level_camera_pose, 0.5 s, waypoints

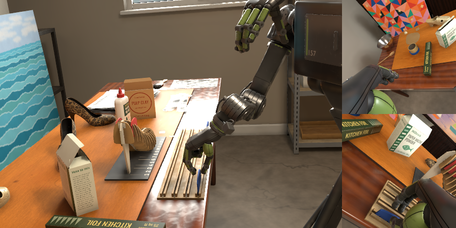R 40 543 1104, -6 100 1, -99 -6 13, 13, tips 15 32 124, 24 60 126, 6 61 126, -10 40 66, -21 39 59. L 193 142 900, 0 100 0, 92 0 38, 96, tips 15 12 123, 21 -106 124, 4 -106 125, -13 -107 122, -28 -104 102. Base. Camera 625, -3 31 95, 100 8 0
R510636526494600501401494513013t500500500i500500500m500500500r500500500l500500500 L548535475500600500592500538096t500500500i500500500m500500500r500500500l500500500 B500500500

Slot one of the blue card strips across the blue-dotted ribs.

R509641526493600500401493513014t500500499m500500499
